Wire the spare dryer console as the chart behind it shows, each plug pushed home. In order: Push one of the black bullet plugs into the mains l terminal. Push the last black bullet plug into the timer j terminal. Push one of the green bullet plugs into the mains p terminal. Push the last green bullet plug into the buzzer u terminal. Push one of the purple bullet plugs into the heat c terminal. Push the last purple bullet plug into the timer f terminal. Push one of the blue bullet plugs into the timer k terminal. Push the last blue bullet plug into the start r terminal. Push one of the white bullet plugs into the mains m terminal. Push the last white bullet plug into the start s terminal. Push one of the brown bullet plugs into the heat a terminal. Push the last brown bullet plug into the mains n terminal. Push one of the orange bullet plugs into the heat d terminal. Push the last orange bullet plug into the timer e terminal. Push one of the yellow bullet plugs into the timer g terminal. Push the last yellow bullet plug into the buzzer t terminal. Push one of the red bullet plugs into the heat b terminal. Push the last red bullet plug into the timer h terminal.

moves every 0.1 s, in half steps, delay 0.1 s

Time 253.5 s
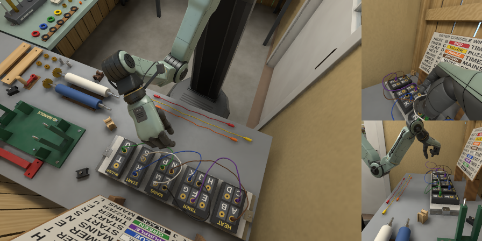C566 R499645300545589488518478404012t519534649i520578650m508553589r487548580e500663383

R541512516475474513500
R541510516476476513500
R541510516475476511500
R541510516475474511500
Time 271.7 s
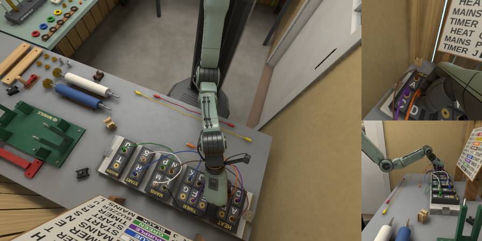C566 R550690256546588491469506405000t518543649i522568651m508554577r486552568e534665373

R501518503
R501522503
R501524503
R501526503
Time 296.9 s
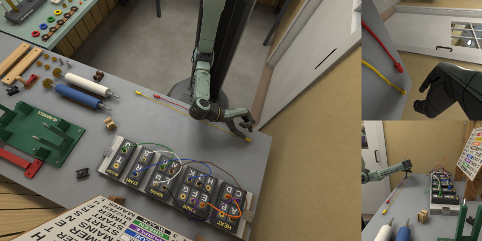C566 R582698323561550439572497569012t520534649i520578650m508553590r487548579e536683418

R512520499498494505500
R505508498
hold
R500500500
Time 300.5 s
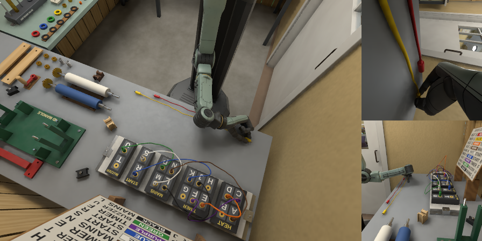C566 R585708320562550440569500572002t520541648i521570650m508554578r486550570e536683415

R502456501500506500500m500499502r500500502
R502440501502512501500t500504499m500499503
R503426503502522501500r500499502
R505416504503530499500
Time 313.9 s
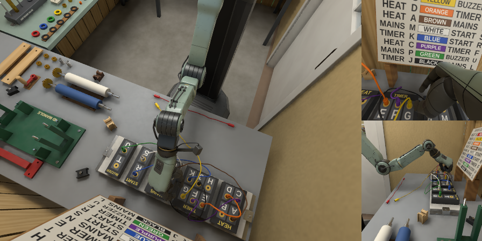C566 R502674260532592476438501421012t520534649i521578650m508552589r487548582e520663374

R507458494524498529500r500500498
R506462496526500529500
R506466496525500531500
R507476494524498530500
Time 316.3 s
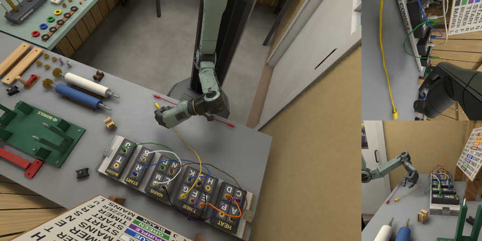C566 R484694348441557557431501428012t520534649i521578650m508552589r487548580e537684420

R481550566510502511500
R484534545507502508500
R490520526
R495510511499500502500
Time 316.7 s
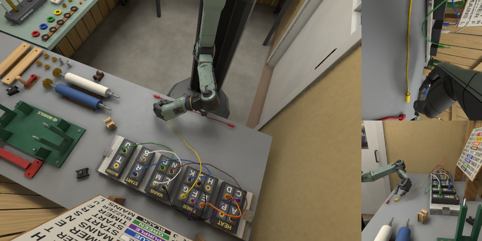C566 R480701359439550561430500429012t520534649i521578650m508552589r487548580e537685431

hold
hold
hold
R497510503
R494522508502500501500
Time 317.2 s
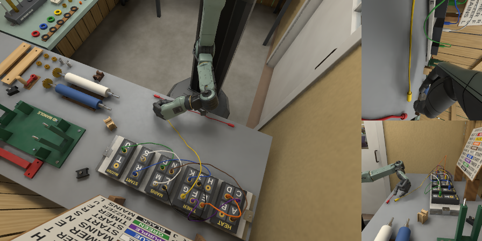C566 R480702359438550560430500429012t520534649i521578650m508552589r487548580e537685432

R492530512
R491530509
R496522505
R499514502
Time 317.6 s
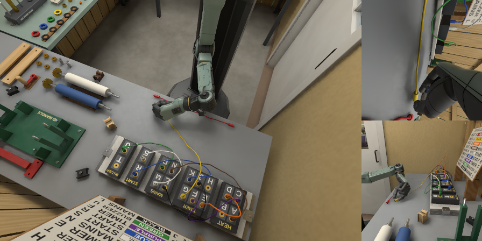C566 R478708361438549561430500429012t520534649i521578650m508552589r487548580e538685435

hold
hold
Rt500501500i500499500
Rt500504500i500496500
hold
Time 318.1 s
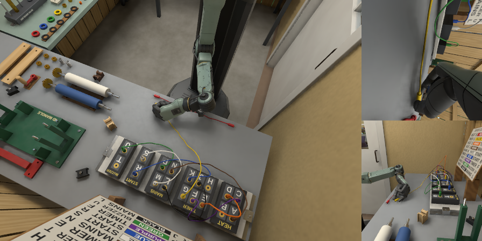C566 R478709361438550561430500429012t520535649i521578650m508552589r487548580e538685435

Rt500504500i501495500
Rt500504500i501495500
Rt500504500i501495500
Rt500504500i501494500
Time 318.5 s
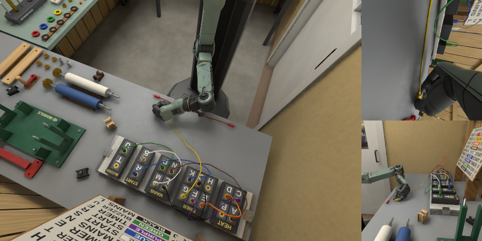C566 R478709361438550561430500429004t520540649i521573651m507553589r487548580e538685435

R500502500t500504500i501493500
Rt500499500i501492499
R500502500501500498500t500503499i501494498r500500499
Rt500507498i501492497m501500496r500500496
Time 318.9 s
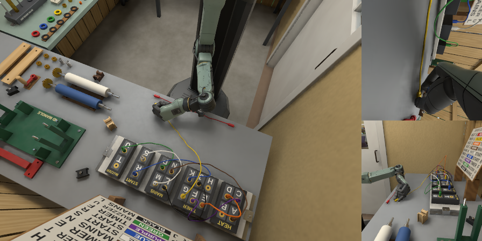C566 R478709361438550561430500429002t519540649i521571651m507553589r487548580e538685435

Rt501508498
Rt501509498i501492498r500500496
Rt501508498m500500496r500500497
Rm500500496r500500497
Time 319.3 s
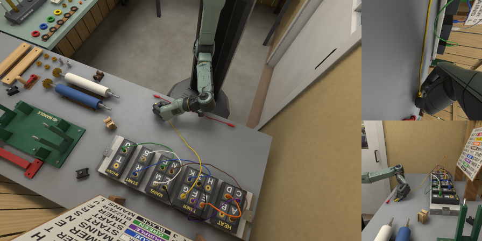C566 R478709361438550561430500429000t519542649i521570651m508553586r487549576e538685435

Rt501507498r500500497
Rm500500496r500501497
hold
R499500502m500500497r500501497
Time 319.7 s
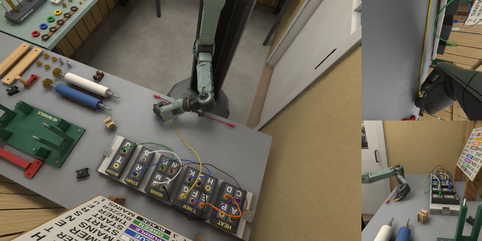C566 R478709361438550561430500429000t519542649i521570651m508553581r487549572e538685435

R499494502
R500484500t502506499i501493498m500501499r500501498
R498474495499500502500t502504499i501495498m500500501r500501501
R490468482496496505500m500500502r500500502
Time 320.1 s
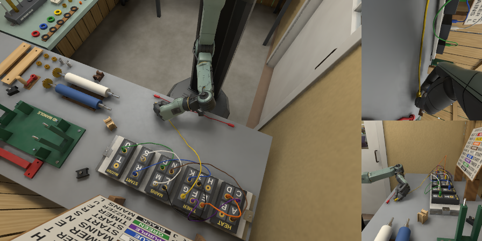C566 R478707361438550561430500429001t519541649i521570651m508553579r487550569e538685434

R480464467491492505500t501506499
R467468446485486509500m500500502r500499502
R459474426481482513500
R452476417477480516500
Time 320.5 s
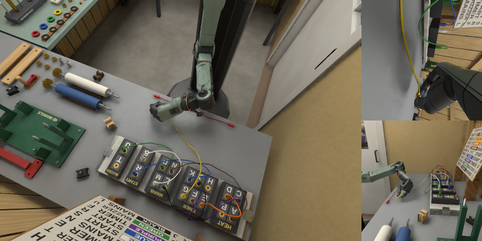C566 R472700351431551551436490424001t520541649i522570650m508553581r487550572e537685430

R449478413477478518500
R447478413475476517500t501507498
R449480413476476515500i501494499m500500499r500500499
R451484419477478516500t501508497i501493498m500500498r500501499
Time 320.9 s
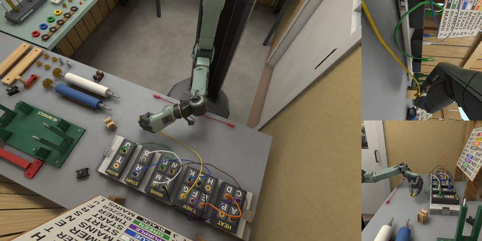C566 R461694331419549531450469419001t520542649i522570650m508553582r487550572e535684423

R457488426480480515500r500501498
R468498444484486510500m500500498r500501498
R480506462489490506500m500500498
R489508480
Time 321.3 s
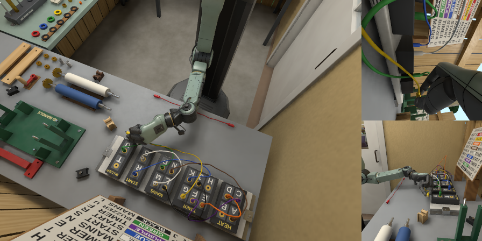C566 R452692316412545515463455419001t520542649i522570650m508553579r487551570e533683417

R495508491t500506498i500494498
Rt500505499i500496499m500500501r500500501
R500502500i501495499m500500502r500499502
Rt500505499m500500503
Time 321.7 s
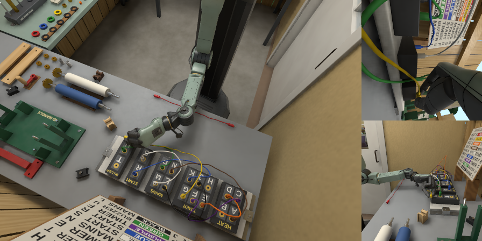C566 R451694314411544513465453419001t520541649i521570651m509553579r487550571e533683417

Rr500499502
hold
R500500500500498500500
R500502500499498497500
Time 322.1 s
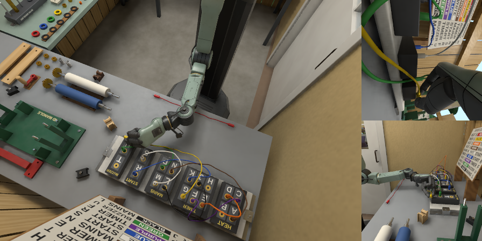C566 R451694314411544513465453419001t519541649i522569651m509553581r487549573e533683417

R498502499t500504499m500499502r500500501
R498504499499498497500i500496499
R498504499499498497500m500500503r500500502
R498504499497498497500t502503499
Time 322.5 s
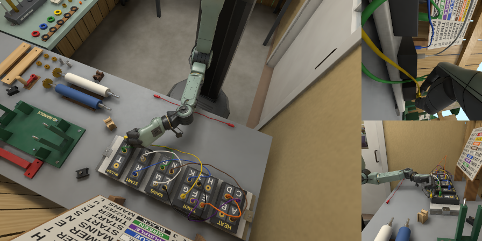C566 R451694314412546511465453419001t518541649i521570651m509552583r487549573e533683418

Rm499500502r500499502
R498506499499498497500
Ri501496499m500500502r500500502
R498506499t502503500
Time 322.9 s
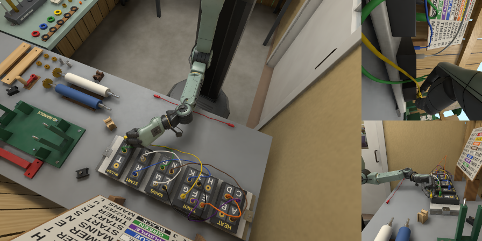C566 R451694314413548509466453419001t518541648i521570651m508552585r487549575e533683418

Rm500500501r500500501
hold
Rt502505499i500495498
R500500500t502510498i501490497m500500499
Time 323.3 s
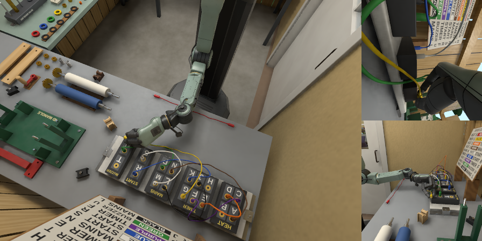C566 R450695313413548509466453419001t518541649i522570651m508553586r487549577e533683418

R501496503t503515496i503485495m500500496r500501497
R503482508499500497500t503515495r500500497
R504468511499500493500t502511497i501490497m500500496r500500497
R502450510498500486500t502509497i500491497m500500496r500500497
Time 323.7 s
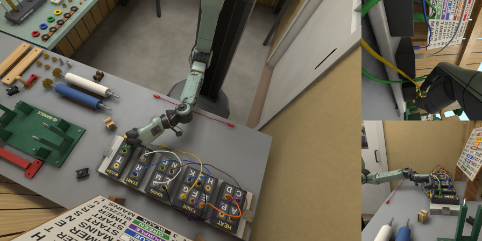C566 R451692315413549509465453419000t518542649i523569651m508553583r487549574e533683419

R500436509495498478500r500501497
R497430503492498470500t502511497i502489497m500500496r500501497
R492432494491498465500t502513496i502487496m500500497r500501497
R490442482492496464500t502515496i502486495m500501497r500501497
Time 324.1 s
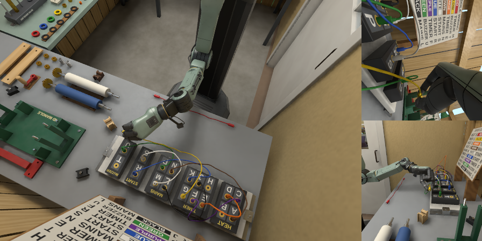C566 R451679316424565505457457421001t518541649i522569651m508553579r487550571e530682414

R487456475490496463500t503516495i503485494
R484472468490498463500t504518495i503483494r500501498
R483486466490498463500i503484494
R481496465490496463500t504516495i502486495m500500499
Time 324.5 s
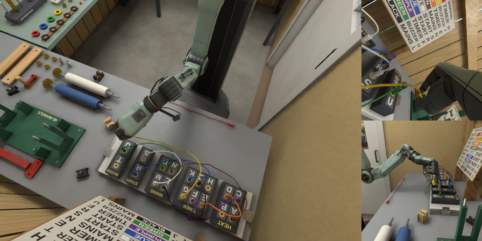C566 R449671308449586498447466422000t518542649i522568650m508554576r487551567e522678401

R481498465490496463500t504517494i502484494
R481496465490496463500
R481496465490496463500
R479500464490498463500
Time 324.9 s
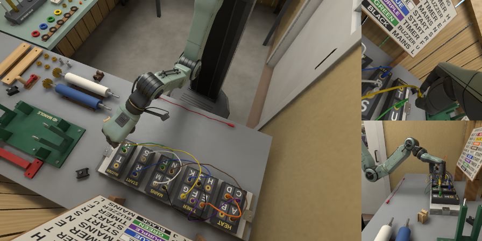C566 R446671301472596491442476422000t518541649i522568650m508554576r487551567e511672392

R479506464490498463500
R481516465490496463500
R480526467490496463500
R480534467490498465500
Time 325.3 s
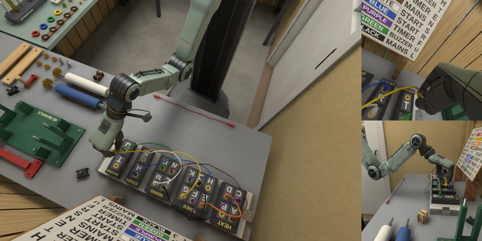C566 R443674293501599485439488422000t518541649i522568650m508554576r487551567e501665386

R482540468491498467500
R486542474493498473500
R489542482494498480500
R493534490496500489500
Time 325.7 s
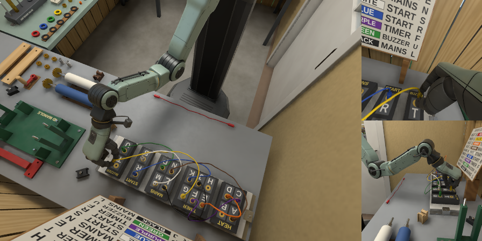C566 R440682286524595480439499421000t518541649i522568650m508554576r487551567e494661384

R500524496
Rt504515496i502486495
R500504500t504511497i502491497
Rt504509498i501492498
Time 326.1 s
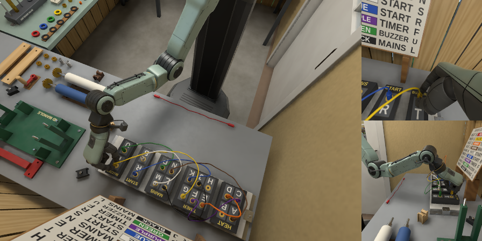C566 R440686285527594478439500421001t518541649i522568650m508554576r487551567e494661385

Rm500500501r500500501
R499500502498500499500
R497502503492500490500
R493506506485500480500
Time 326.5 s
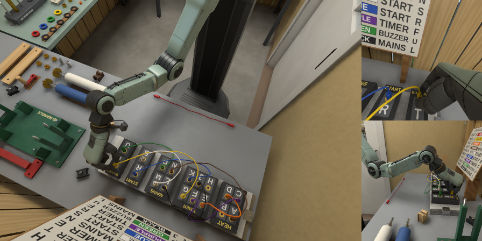C566 R440687285530592476439499421002t519541649i521569651m508554576r487551568e493661386

R490510507484502477500
R490512507486502478500
R494512504491500487500
R497512501
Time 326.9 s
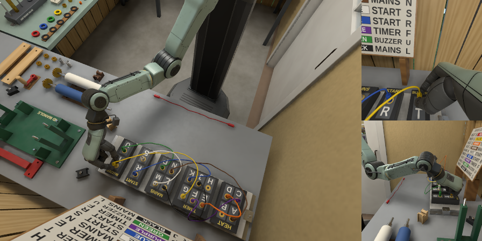C566 R438688286542584467438501422002t519541649i521569651m508554576r487551568e490661389

R503512499t501509498
R502512501
Rt500511497i502489496
Rt500512497i502488496
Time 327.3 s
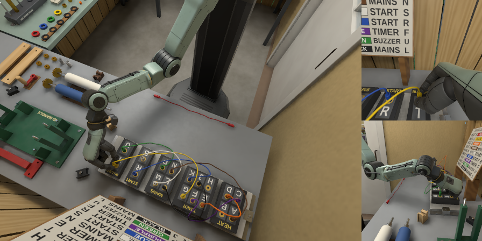C566 R438690286543584466438500421001t520541649i521569651m508554576r487551568e491662389

Rt500514496i502486495r500500499
R503508499t501515495i503485495m500500499
Rt501521493i503480493m501500500r499500500
Rt503533486i506468485m500500501r500500501
